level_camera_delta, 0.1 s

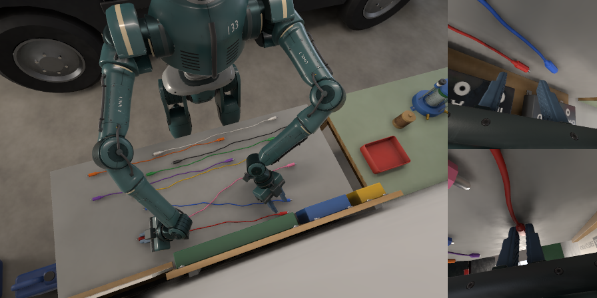R -236 945 48, -69 71 -13, 18 0 -98, 11. L 256 908 167, 52 70 -49, 69 -1 72, 46. Base. Camera 1760, 5 92 39, 100 -5 0

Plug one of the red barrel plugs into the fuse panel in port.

R505495502500500500489 L500500500
